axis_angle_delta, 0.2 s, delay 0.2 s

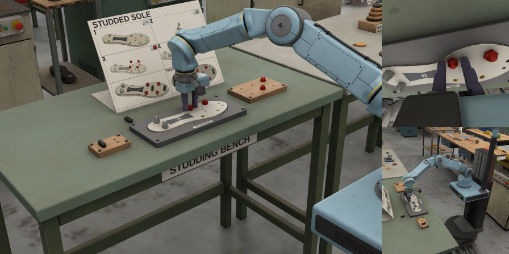R 720 162 917, 0 0 -100, 2 -100 0, 26. Base. Camera -480 1065 1608, 71 -54 -45, -62 -79 -3

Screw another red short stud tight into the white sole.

position: -0.9 -0.5 0.0; rotation: 0.00 0.00 1.00 49.9
base: 0.0 0.0 0.0
